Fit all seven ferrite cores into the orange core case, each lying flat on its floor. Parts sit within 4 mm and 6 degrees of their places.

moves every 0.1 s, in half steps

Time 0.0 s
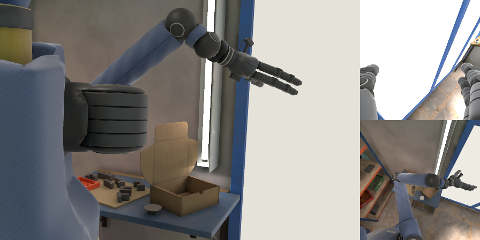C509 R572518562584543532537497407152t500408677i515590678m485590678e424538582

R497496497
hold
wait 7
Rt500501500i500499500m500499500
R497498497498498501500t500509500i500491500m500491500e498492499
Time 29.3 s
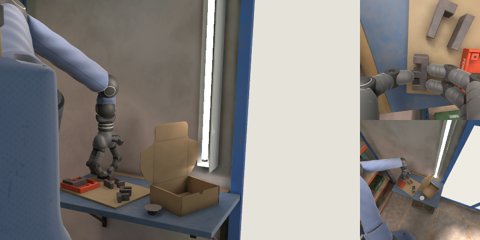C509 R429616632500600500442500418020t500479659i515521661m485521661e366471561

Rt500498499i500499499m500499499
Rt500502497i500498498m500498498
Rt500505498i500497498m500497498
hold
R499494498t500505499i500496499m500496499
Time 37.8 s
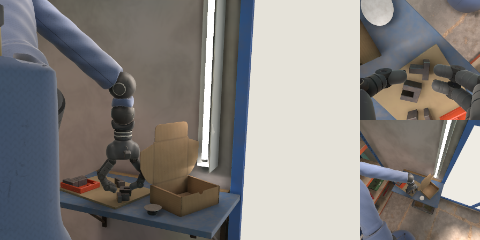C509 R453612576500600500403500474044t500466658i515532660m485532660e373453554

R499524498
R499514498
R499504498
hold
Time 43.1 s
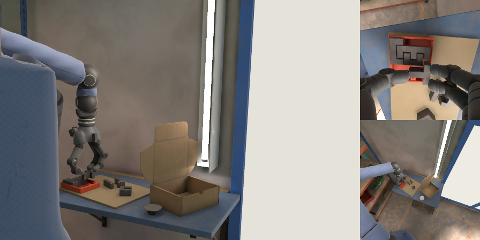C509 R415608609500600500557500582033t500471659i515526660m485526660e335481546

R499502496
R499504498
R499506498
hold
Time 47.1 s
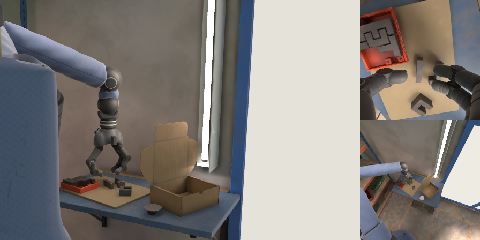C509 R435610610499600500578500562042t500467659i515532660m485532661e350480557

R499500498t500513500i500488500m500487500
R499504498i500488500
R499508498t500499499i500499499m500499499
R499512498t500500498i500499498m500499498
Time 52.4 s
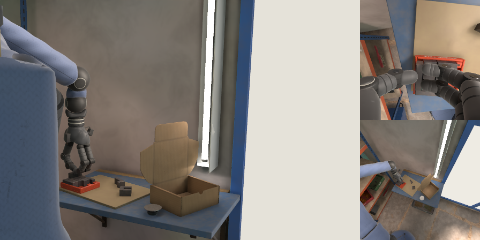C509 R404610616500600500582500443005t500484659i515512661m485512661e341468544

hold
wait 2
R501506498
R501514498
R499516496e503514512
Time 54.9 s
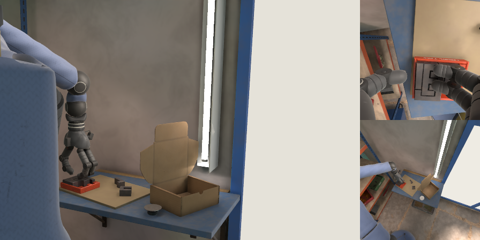C509 R404614616500600500582500443044t500466658i515532660m485532660e341471545

R501488498499498498500
R505474495
R523466485500490500500e510484499
R554466471500480500500e521486509
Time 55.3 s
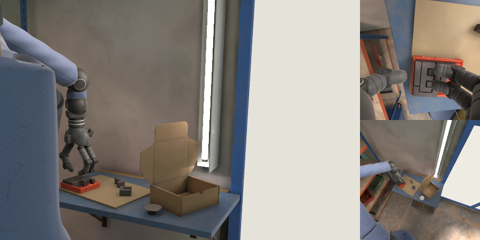C509 R406610615501600500584500446044t500466658i515532660m485532660e341469544

R583476456500470500500e529496521
R600488448500464500500e533508530
R607496444500460500500e540516539
R610498441498458501500e545518544
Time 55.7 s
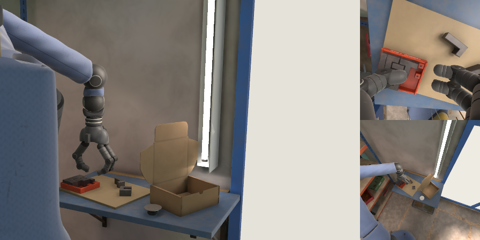C509 R425607606500600501595500468044t500466658i515532660m485532660e347468549

R608496441498458501500e550518544
R610496441499458498500e556520545
R600496448499462498500e553518541
R576496458498470499500
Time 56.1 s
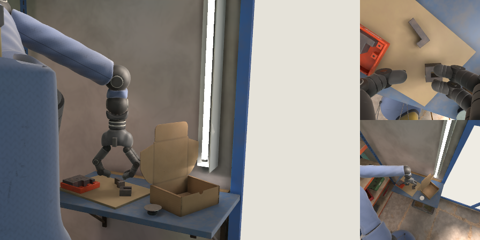C509 R447607594500600500600500497044t500466658i515532660m485532660e358470557

R548502472498480501500
R523512485
R507512494
R499504498499500498500
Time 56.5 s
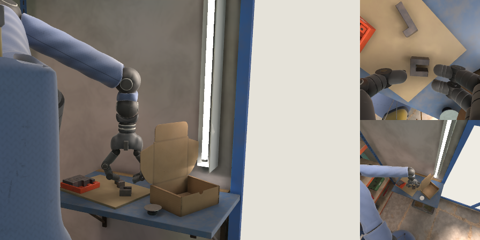C509 R454609591499600499600501506044t500466658i515532660m485532660e362473560

hold
R499496498
hold
R499500498
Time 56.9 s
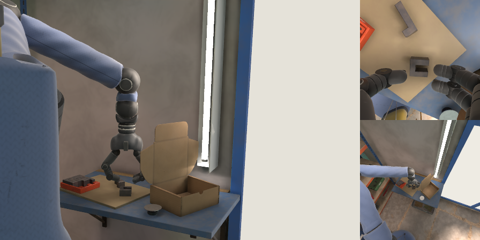C509 R454609591500600499600500506044t500466658i515532660m485532660e362473560

R499504498502500499500
R498514499
R498526499
R499530498
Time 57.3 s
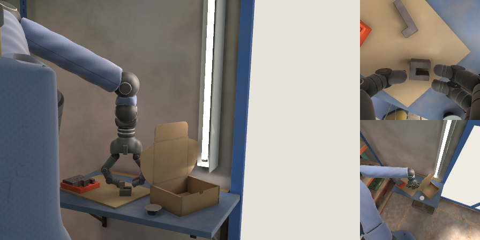C509 R453613591500600500600500506044t500466658i515532660m485532660e362476561

R501522498
R499510498
hold
hold
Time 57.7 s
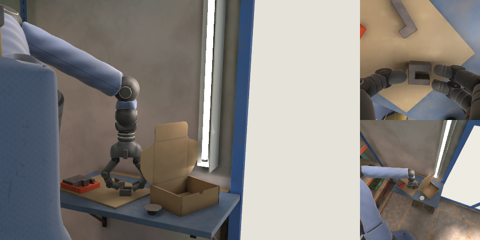C509 R453616591500600500600500506044t500466658i515532660m485532660e362478563

hold
Rt500507500i500495500m500495500
hold
Ri500495500m500495500
Rt500498500i500495500m500495500
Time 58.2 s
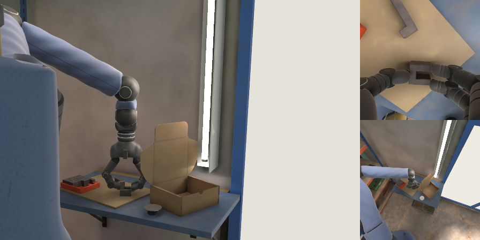C509 R453616591500600500600500506034t500472659i515528660m485528660e362478563

Rt500498500i500499500m500499500
Rt500501499i500499499m500498499
hold
Rt500504499i500497499m500497499
R501490498t500504499
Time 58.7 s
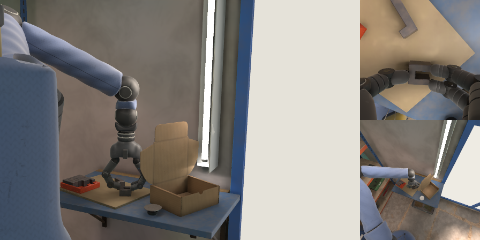C509 R453616591500600500600500506033t500471658i515526659m485526660e362478563

R501478498t500505498m500496498e508486498
R495460497500496500500t500506498i500496499m500495499
R485440500500490500500i500495498m500495498
R462442504500476500500t500507497m500494498
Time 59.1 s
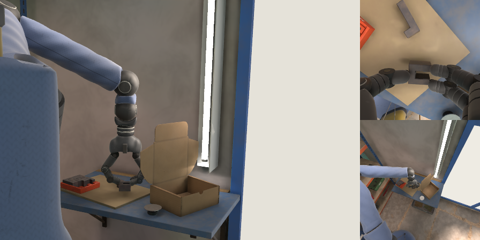C509 R452610591500600500600500509033t500471659i515526660m485526660e360473560

R430462511500458500500t500508497i500494498
R404484514500442500500t500508496m500493497e431508461
R393494517500434500500e426516458
R389496518500430500500e425518454
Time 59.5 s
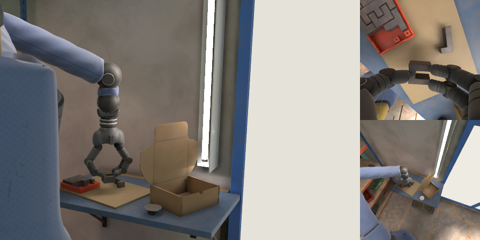C509 R435605595500600500589500546032t500471659i515526660m485526660e346473550

R391496518500430500500e430522455
R400496515501438502500e441520460
R424496511501452502500e459516472
R456502506501472502500e478514487
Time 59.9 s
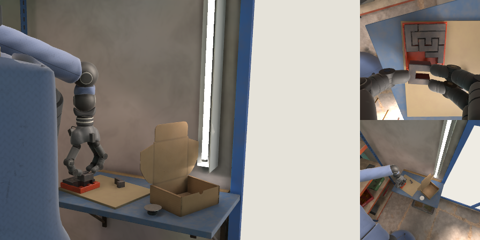C509 R416605598500600500564500577032t500471659i515526660m485526660e332476541

R480506501501486502500e492514500
R493508498e502512508
R499502498e502508508
Re504502507
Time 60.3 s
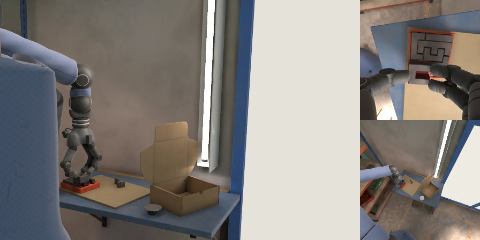C509 R412607599500600500556500583032t500471659i515526660m485526660e331478540

hold
hold
Rt500509496i500493498m500493498
hold
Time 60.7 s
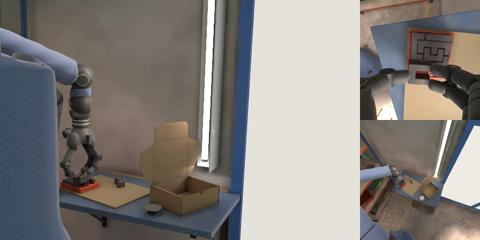C509 R412607599499600500556500583032t500471659i515526660m485526660e331478541

hold
R501494498
hold
hold
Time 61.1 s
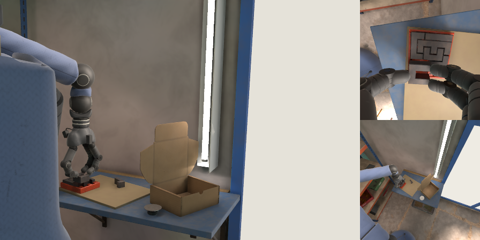C509 R412607599499600500556500583032t500471659i515526661m485526661e331478541

hold
R499498496499500498500
R498500494501500496500
R498502494501500496500
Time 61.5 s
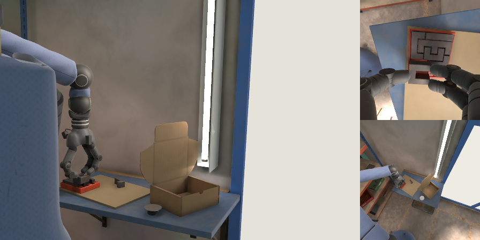C509 R412608598501600500556500583032t500471660i515526661m485526661e330479540

R499502496
R499504498
R501506498
hold
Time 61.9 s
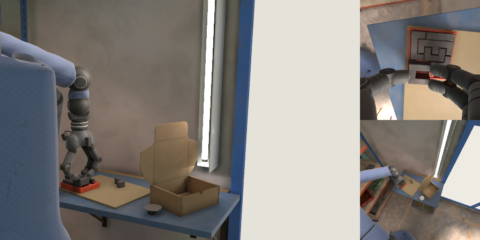C509 R412610598502600500556499583032t500471660i515526661m485526661e329480540

hold
hold
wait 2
R499506498
R499514498
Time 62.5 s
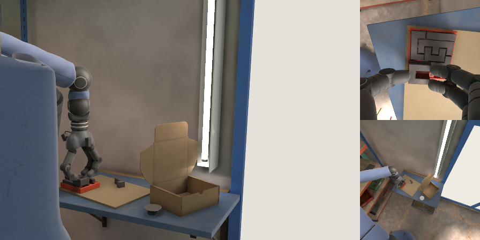C509 R412610598502600500556499583032t500471660i515526661m485526661e329481540

R499516498i500493496
R499510498
R499504496
hold
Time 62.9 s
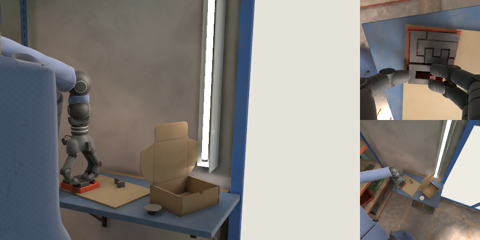C509 R412614598502600500556499583032t500471660i515526660m485526661e329483541

hold
hold
R499496498t500505498i500496499m500497499
Rt500499500i500499500m500499500
Rt500498500i500502500m500502500
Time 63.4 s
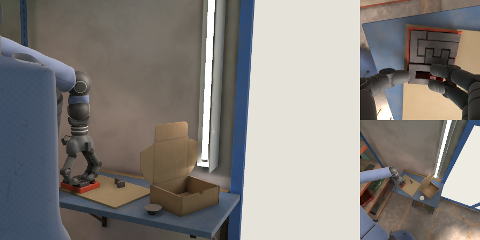C509 R412614598502600500556499583032t500471660i515526660m485526661e329483541

Rt500497500i500503500m500503500
Rt500495500i500506500m500507500
Rt500497499m500505499
hold
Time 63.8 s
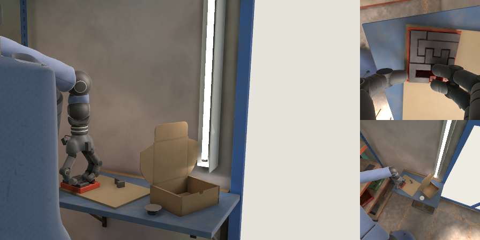C509 R412613598502600500556499583042t500467659i515531661m485531661e329483541

hold
hold
hold
R501490498
R504478501
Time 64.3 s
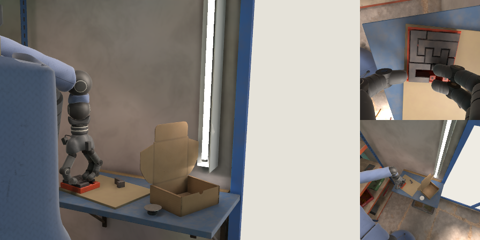C509 R412613598502600500556499583043t500466659i515532661m485532660e329483541

R521468507500506500500e524480512
R545464519500512500500e545476529
R571472532501518502500e566482550
R590486542501522502500e583494566
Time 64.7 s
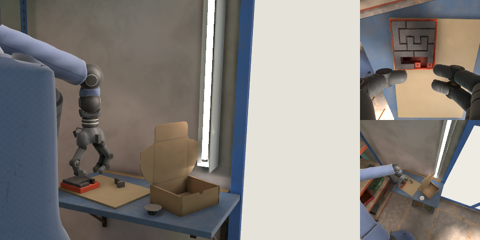C509 R423607603501600500564499577043t500466659i515532660m485532660e337478546

R600494545501524502500e594500571
R600496545501526502500e595502567
R587496538501522502500e586504557
R566498529502516499500e566506542
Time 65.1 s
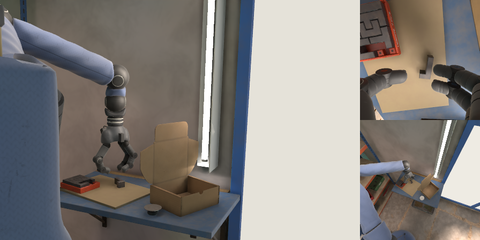C509 R442607612499600499576501565043t500466659i515532660m485532660e356477559

R538502517502510499500
R516508506
R502510499
hold
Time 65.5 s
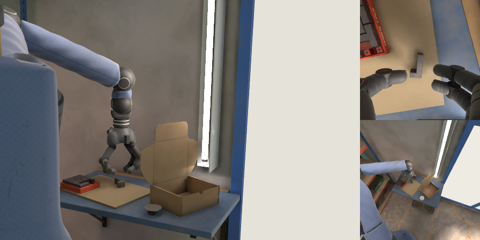C509 R446609614499600500578501563043t500466659i515532660m485532660e361479562

hold
hold
Rt500505500i500491500m500492500
R499500498t500509500i500488500m500488500
R499504498t500512500i500489500m500488500
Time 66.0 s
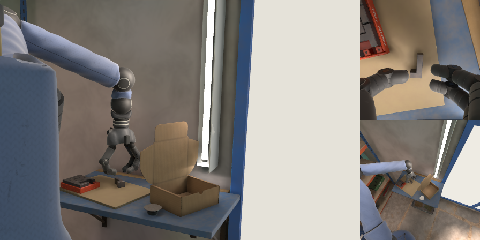C509 R446609614499600500578501563036t500469659i515527661m485528660e360479562

R499506498t500502499i500500499m500500499
R499508498t500503498i500499498m500500498
R499510498t500501500i500497500m500497500
R499510496t500503501m500496501
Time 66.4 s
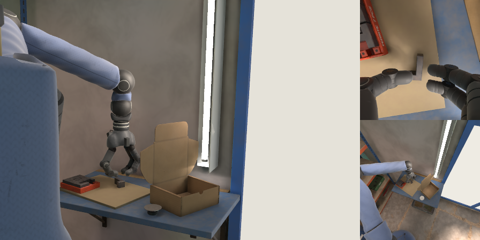C509 R446612614500600500578501563022t500477658i515521659m485522659e360481563

R499508496t500500501i500501501m500500501
R499508496t500503499i500498499m500499499
R499508498t500502500i500499500m500499500
R499508498t500501499i500497499m500498499
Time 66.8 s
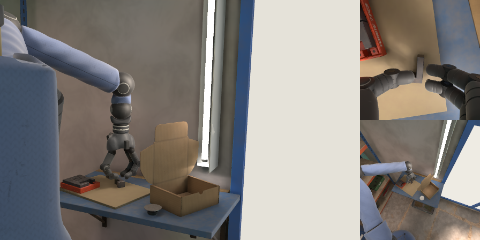C509 R445614614499600500578501563018t500479658i515519660m485520660e360482564

R499508498t500503499i500496499m500496499
R501506498t500501500i500499500m500499500
Rt500500501i500501501
Ri500502501
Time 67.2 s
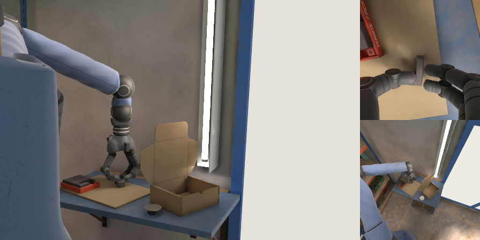C509 R446616614499600500578501563015t500480658i515517660m485518659e360484564

Rm500501501
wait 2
Rt500505500i500495500m500495500
hold
Rt500505500i500495500m500495500
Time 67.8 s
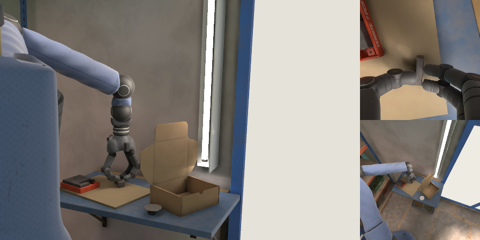C509 R446616614499600500578501563008t500484659i515514660m485514660e360484564

Rt500504500i500495500m500495500
Rt500498500i500495500m500495500
Rt500500499i500498499m500499499
Rt500504496i500497497m500498497
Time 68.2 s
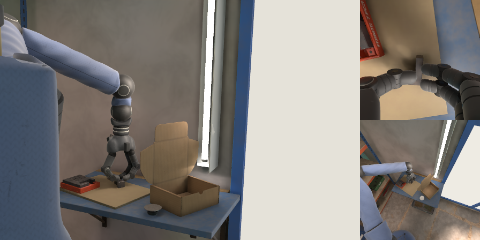C509 R446616614499600500578501563006t500483659i515511661m485512660e360484564

Rt500508496i500497497m500497497
R499490498i500496497
R499476498t500508496i500494497m500495497
R497456497500506500500m500494498
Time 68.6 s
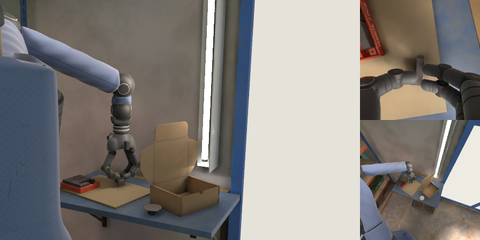C509 R446614614500600500578500563006t500484659i515512660m485512660e360483564

R495440495500514500500e505462486
R492442494500532500500e506456484
R488466493500554500500e505464486
R483488492500572500500e506474490
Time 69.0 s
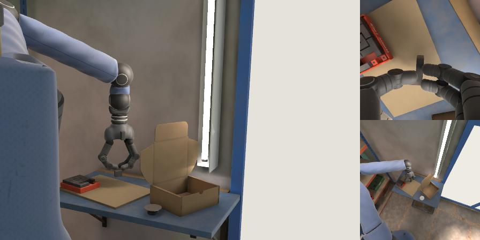C509 R444605613500600500593500537006t500484659i515512660m485512660e360474560

R479496493500580500500e506476490
R479496491500582500500e506474490
R480494489499584498500e506474490
R481494491500582500500e508474492
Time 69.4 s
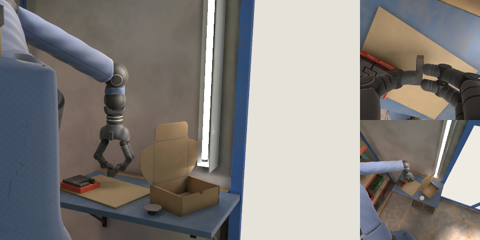C509 R440605612500600500598500479006t500484659i515512660m485512660e360467556

R479496491500582500500e510476491
R479496491500582500500e510476491
R481496491500582500500e510476491
R481494491500584500500e512474492
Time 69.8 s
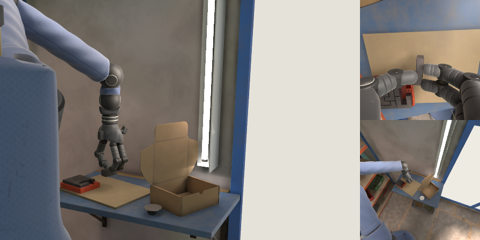C509 R436606611500600500569500428006t500484659i515512660m485512660e361461553

R480496489500584500500e514474492
R481496491500584500500e514476492
R478496489500584500500e514476492
R479494491500582500500e516476491
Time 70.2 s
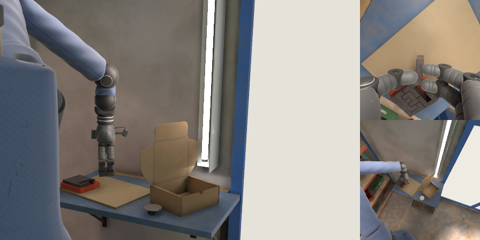C509 R431606609500600499516500401006t500484659i515512660m485512660e364455550

R479494491500582500500e516476491
R481496491500582500500e519478493
R479496491500582500500e519478493
R481496491500582500500e519478495
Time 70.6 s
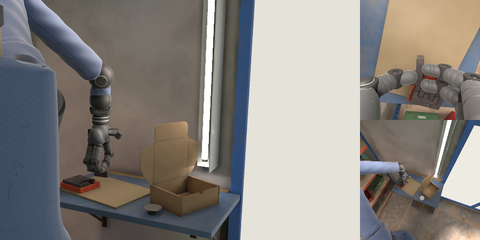C509 R427606608499600500458499409006t500484659i515512660m485512660e366449547

R481494491499584498500e521478494
R480494489500584500500
R478496489500582500500
R479496491500582500500
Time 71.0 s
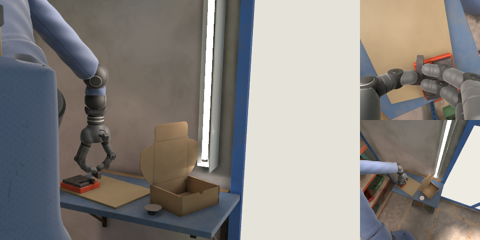C509 R423606606500600500414499449006t500484659i515512660m485512660e370443545

R479496491500582500500
R481494491500584500500
R481494491500584500500e494502500
R481496491500584500500e479512500
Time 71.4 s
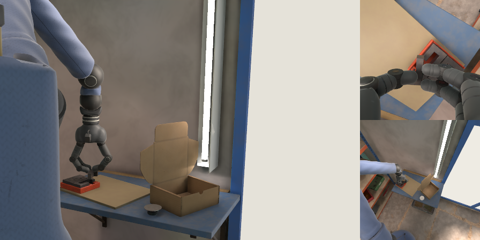C509 R420605605499600500400499500006t500484659i515512660m485512661e371439542

R479496491500582500500e469520500
R483496490500574500500e485510500
R487496491500558500500
R492500494500540500500
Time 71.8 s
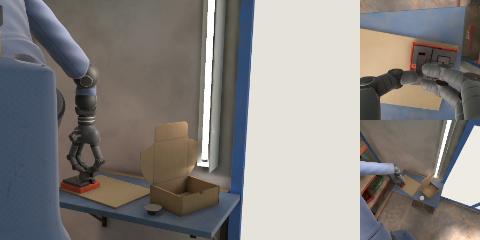C509 R416606604500600500415500553006t500484659i515512660m485512661e367440541

R495508497
R498510499500506500500
hold
hold
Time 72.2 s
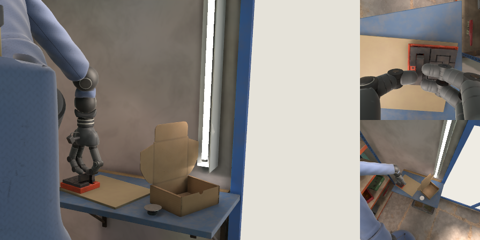C509 R416608604500600499418500557006t500484659i515512660m485512661e368441542

hold
hold
R499498496
R499500496502498499500i500494497m500494496
